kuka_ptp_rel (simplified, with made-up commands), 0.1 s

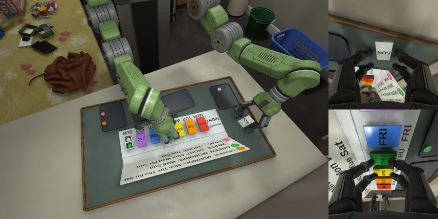R joints -11 13 47 53 146 140 -37, 568 -20 52, 0 32 -95, -100 -3 0, 30, tips 18 -27 146, 18 19 144, -18 23 146, -18 -22 145. L joints 22 21 36 51 153 140 -53, 593 289 30, 10 -42 -90, 97 25 -1, 47, tips 18 31 147, 18 -32 146, -18 -31 147, -18 32 147. Torso joints 634. Base. Camera 810 -107 666, -48 12 -87, 23 97 0

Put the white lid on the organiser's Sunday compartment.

R: PTP_REL {A1 -0.01, A2 -0.01, A3 0.48, A4 -0.13, A5 -0.40, A6 0.58, A7 -0.31}
R: GRIP(35.9)
R: SET_thumb({thumb_x 0.0, thumb_y -7.9, thumb_z 0.9})
R: SET_index({index_x 0.0, index_y 9.0, index_z 0.9})
R: SET_middle({middle_x 0.0, middle_y 8.7, middle_z 0.4})
R: SET_ring({ring_x 0.0, ring_y -9.7, ring_z 1.4})
L: PTP_REL {A1 -0.10, A2 0.18, A3 0.02, A4 -0.34, A5 -0.13, A6 0.20, A7 -0.54}
L: GRIP(29.5)
L: SET_thumb({thumb_x 0.0, thumb_y -6.0, thumb_z 0.0})
L: SET_index({index_x 0.0, index_y 6.0, index_z 0.0})
L: SET_middle({middle_x 0.0, middle_y 5.0, middle_z 0.0})
L: SET_ring({ring_x 0.0, ring_y -5.0, ring_z 0.0})
